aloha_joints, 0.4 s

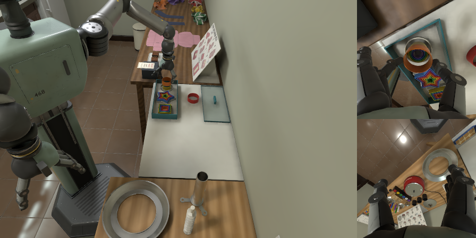R joints 145 38 -126 122 -70 36 76, 439 -205 356, 0 0 -100, 0 100 0, 126, tips 0 -75 145, 23 74 147, 0 74 147, -23 74 147. L joints 74 126 -104 103 -64 3 -106, 99 670 84, -3 -1 -100, 99 13 -4, 61, tips 0 43 145, 23 -94 136, 0 -36 147, -23 -93 137. Torso joints 770. Base. Camera 860 -241 896, -41 58 -70, 79 61 5
[1.292, 2.191, -1.814, 1.796, -1.110, 0.048, -1.844, 0.48, 0.000, 0.043, 0.145, 0.023, -0.094, 0.136, 0.000, -0.036, 0.147, -0.023, -0.093, 0.137, 2.527, 0.671, -2.197, 2.121, -1.229, 0.624, 1.325, 1.00, 0.000, -0.075, 0.145, 0.023, 0.074, 0.147, 0.000, 0.074, 0.147, -0.023, 0.074, 0.147, 0.770, 0.000, 0.000, 0.000]

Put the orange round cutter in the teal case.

[1.295, 2.158, -1.868, 1.777, -1.069, 0.031, -1.835, 0.37, 0.000, 0.040, 0.145, 0.023, -0.094, 0.136, 0.000, -0.031, 0.146, -0.023, -0.093, 0.137, 2.527, 0.671, -2.197, 2.121, -1.229, 0.624, 1.325, 1.00, 0.000, -0.075, 0.145, 0.023, 0.074, 0.147, 0.000, 0.074, 0.147, -0.023, 0.074, 0.147, 0.770, 0.000, 0.000, 0.000]
